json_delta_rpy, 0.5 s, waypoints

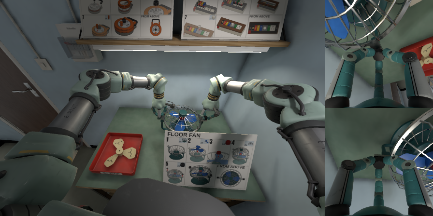R 651 -146 1037, 0 0 -100, 28 96 0, 21, tips 0 -18 146, 16 10 146, -17 9 146. L 600 150 1037, 0 0 -100, -97 -23 0, 20, tips 0 18 146, 16 -9 146, -16 -9 146. Base. Head 13 41. Camera 111 19 1540, 74 17 -66, 22 -98 0

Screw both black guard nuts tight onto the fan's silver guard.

{"right": {"position": {"x": 0.3, "y": 0.8, "z": 0.5}, "rotation": {"roll": 0.1, "pitch": 0.1, "yaw": -0.4}, "grip": 0.24, "thumb": {"thumb_x": 0.0, "thumb_y": -7.7, "thumb_z": 0.1}, "index": {"index_x": 6.6, "index_y": 3.7, "index_z": 0.0}, "middle": {"middle_x": -6.0, "middle_y": 3.5, "middle_z": 0.2}}, "left": {"position": {"x": 0.4, "y": 0.6, "z": -0.6}, "rotation": {"roll": 0.1, "pitch": 0.0, "yaw": -0.6}, "grip": 0.24, "thumb": {"thumb_x": 0.0, "thumb_y": 8.5, "thumb_z": 0.2}, "index": {"index_x": 7.5, "index_y": -3.9, "index_z": 0.0}, "middle": {"middle_x": -6.1, "middle_y": -3.8, "middle_z": 0.1}}, "base": {"forward": 0.1, "left": 0.0, "turn_left": 0.0}, "head": {"pan": -0.1, "tilt": 0.0}}
